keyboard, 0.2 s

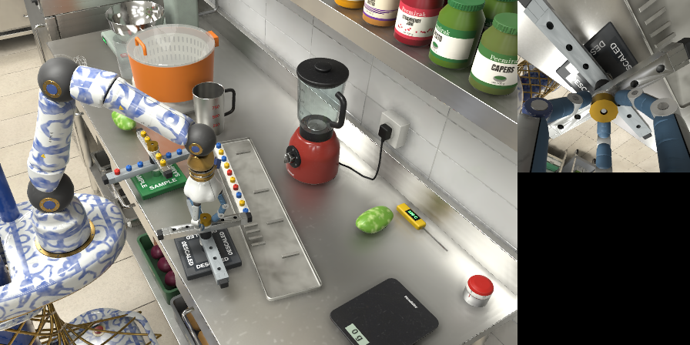R -119 969 940, 0 100 -1, 67 0 -74, 34, tips 0 -25 145, 22 12 146, -22 13 147. Base. Camera 1107, 1 65 76, 100 -2 0

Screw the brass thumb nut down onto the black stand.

> z10 thumb 0 -1 0 index 3 2 0 middle -1 0 0
